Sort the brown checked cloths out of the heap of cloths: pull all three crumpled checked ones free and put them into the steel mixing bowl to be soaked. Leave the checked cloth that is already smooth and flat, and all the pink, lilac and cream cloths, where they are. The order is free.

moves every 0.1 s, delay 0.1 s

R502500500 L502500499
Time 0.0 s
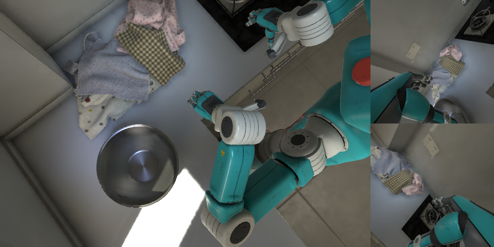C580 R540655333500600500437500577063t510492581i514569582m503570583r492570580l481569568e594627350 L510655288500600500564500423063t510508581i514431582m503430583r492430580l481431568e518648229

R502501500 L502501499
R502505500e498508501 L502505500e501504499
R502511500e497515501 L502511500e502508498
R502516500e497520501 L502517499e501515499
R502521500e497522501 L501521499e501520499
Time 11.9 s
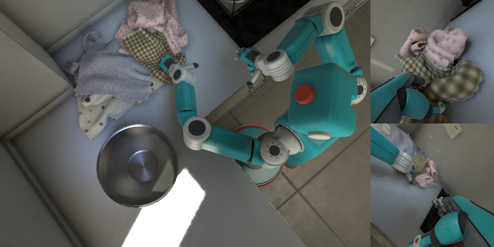C580 R540705333500600500437500577063t510492581i514569582m503570583r492570580l481569568e590679354 L479754354484597521559526423016t510487583i515462584m503460584r492460581l481466573e505711281

Li499502499m500508499r500507499
Lm500508498r500507499
Lt501479495i500510497m501507496r500508499
Lt505460479i499521489m502513492
Lt509451459i497528480m502517488r503511494
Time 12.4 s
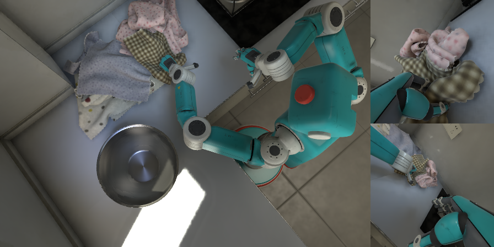C580 R540705333500600500437500577063t510492581i514569582m503570583r492570580l481569568e590679354 L479754354484597521558526423014t510487583i514463583m502465585r490465582l482469572e505711281

Lt510453455i497529478m502518487r504512494
L502502499
Lt510455456
Lr502510494
L502502499
L502503499
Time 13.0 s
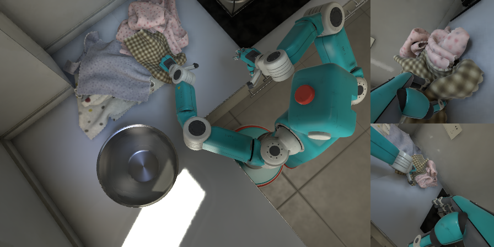C580 R540705333500600500437500577063t510492581i514569582m503570583r492570580l481569568e590679354 L479754354484597520558526423008t510483582i514465583m502466583r492468582l482469572e505711282

Lr500508495
hold
L502503500
Lr500508495
L502503499
L502504499
hold
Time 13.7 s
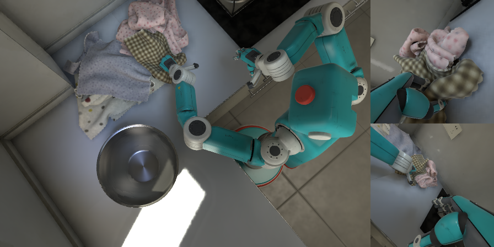C580 R540705333500600500437500577063t510492581i514569582m503570583r492570580l481569568e590679354 L479755354484597521558526423008t510483582i514465583m502466583r491468580l482469572e505711282

Lr503508496
L501504499
L501505499
L502505499r501507496
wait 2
L502506499
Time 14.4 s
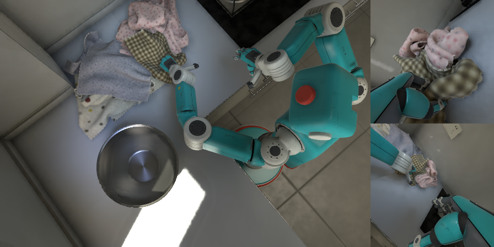C580 R540705333500600500437500577063t510492581i514569582m503570583r492570580l481569568e590679354 L479755354484597521558526423008t510483582i514465583m502466583r492468580l482469572e505711282

hold
L501505499
L501501499501499500500
L501493500503498502500
L501483500506496505500
L501473501509495507500
L501466501511495509500
